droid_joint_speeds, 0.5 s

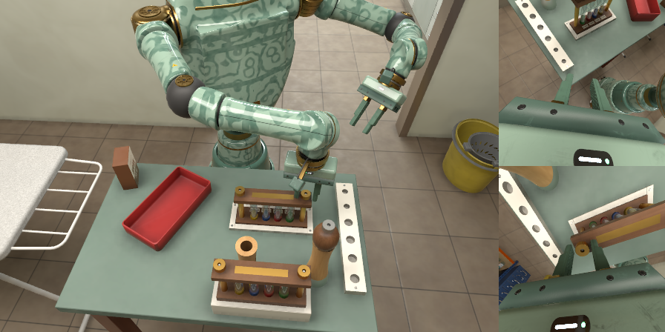R joints 92 6 -89 55 -127 108 53, 574 -50 133, 0 0 -100, -62 -78 0, 33. L joints 59 57 -50 111 -108 83 -54, 461 182 173, 16 -62 -77, -97 -26 0, 33. Torso joints 402. Base. Camera 984 -366 808, -61 25 -75, 41 91 -3

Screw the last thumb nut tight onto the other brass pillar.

[0.11, -0.01, -0.23, -0.02, 0.30, -0.16, -2.02, 0.70, 0.00, 0.00, 0.00, 0.00, 0.00, 0.00, 0.00, 0.70, 0.000, 0.000, 0.000, 0.000]
